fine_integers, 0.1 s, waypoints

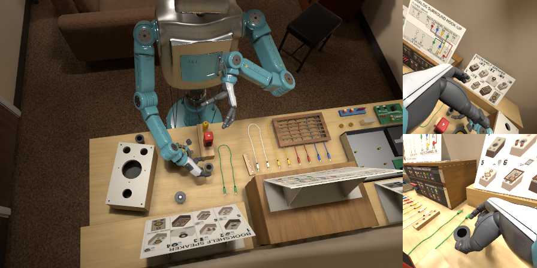R 568 -36 913, -18 66 -73, 97 26 0, 43, tips 15 7 124, 15 87 125, 6 44 74. L 464 -7 1281, 47 -78 -42, -77 -59 24, 96, tips 15 12 123, 21 -106 124, 4 -106 125. Base. Camera 922 -166 2238, -37 9 -92, 15 99 4
56813,-3584,91259,-15106,-19690,-5874,4349,1539,666,12417,1548,8658,12539,608,4372,7432,46425,-712,128139,20528,-8254,11247,9600,1513,1193,12311,2121,-10564,12425,409,-10617,12530,0,0,0

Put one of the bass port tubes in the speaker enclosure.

56890,-3090,90259,-15101,-19814,-5921,4350,1532,677,12396,1553,8682,12539,607,4393,7428,46427,-713,128134,20529,-8258,11243,9600,1512,1192,12311,2120,-10561,12426,409,-10614,12531,-1,48,4
